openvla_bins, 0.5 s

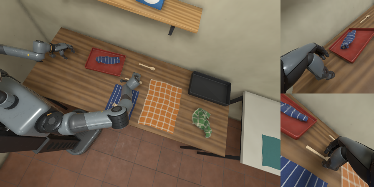R -54 -108 1178, -12 33 94, 29 -89 35, 25, tips 17 26 124, 25 67 124, 6 67 125, -13 40 66. L -564 -310 1108, 9 35 93, -57 79 -25, 55, tips 17 -11 124, 27 -83 125, 6 -83 125, -13 -40 67. Base. Camera 1146, 11 -33 -94

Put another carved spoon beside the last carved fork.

132 120 155 128 128 128 67 128 128 128 128 128 128 128 128 128 128 128 128 128 128 128 128 128 128 148 128 128 128 128 128 128 128 128 128 128 128 128 128 128 128
